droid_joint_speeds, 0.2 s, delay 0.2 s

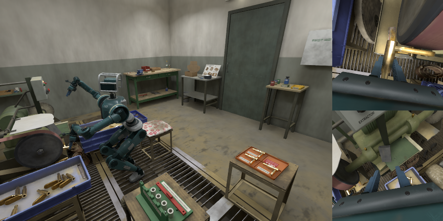R joints -32 91 83 102 -102 108 30, 370 -542 995, 57 -26 -78, -42 -91 0, 44. L joints 71 -1 -93 79 -134 83 82, 496 -80 578, 44 4 -90, -3 -100 -6, 27. Torso joints 130. Base. Camera 466 1546 1437, -54 -76 -36, -81 59 -4

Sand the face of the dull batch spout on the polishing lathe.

[0.00, 0.00, 0.00, 0.00, 0.00, 0.00, 0.00, 0.60, 0.02, -0.07, 0.00, -0.11, 0.02, 0.02, -0.05, 1.00, 0.000, 0.000, 0.000, 0.00]
